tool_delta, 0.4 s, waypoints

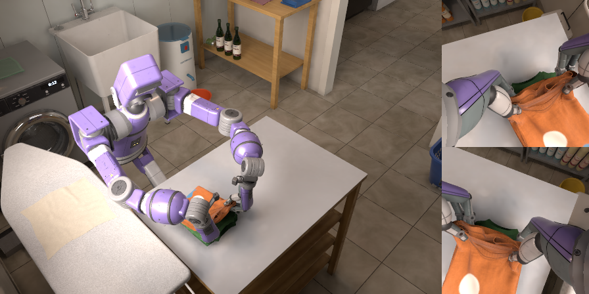R -97 1206 903, -27 66 70, 50 72 -49, 3, tips 14 34 126, 22 51 126, 1 52 126, -11 43 119. L -13 1206 990, -70 67 25, -50 -71 49, 1, tips 13 -35 125, 21 -49 125, 5 -52 127, -12 -43 120. Base. Camera 2102, -2 67 74, 100 3 0

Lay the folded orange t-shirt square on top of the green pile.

R500508504501499499497t506542480i497477489m504488494r499500500 L498493504500500500499t507461480i498522489m499513493r500501499 B500500500
